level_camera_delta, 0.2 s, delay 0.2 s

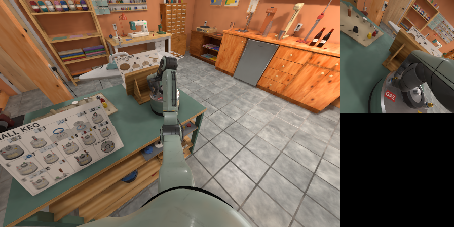R -109 457 663, -3 100 4, -65 -5 76, 0, tips 19 43 149, 21 69 151, 8 54 78, -13 51 69. Base. Head 21 45. Camera 638, 0 71 71, 100 0 0

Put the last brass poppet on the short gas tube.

R500503500t502507498i501493498m500499501r500500501 B500500500
